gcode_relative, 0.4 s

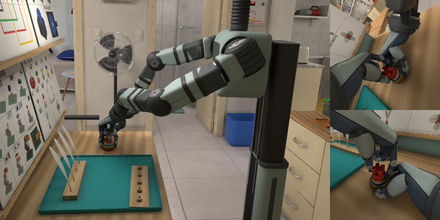R 547 -118 814, -15 70 -70, 98 21 0, 27, tips 12 12 104, 12 66 105, 6 38 53, -9 37 47. L 545 -109 851, 1 0 -100, -86 51 -1, 7, tips -3 -25 105, 27 -53 106, 6 -38 58, -9 -35 52. Base. Camera 325 1257 1364, -1 -96 -27, -100 0 4

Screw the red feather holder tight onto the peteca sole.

T1 G91 G1 X0.0 Y0.0 Z0.0 A0.0 B0.0 C0.0 S13.1
T2 G91 G1 X0.0 Y0.0 Z0.0 A0.0 B0.0 C0.0 S20.1
T2 M100 (thumb) 16.5 8.7 1.0
T2 M100 (index) -16.6 -7.9 0.0
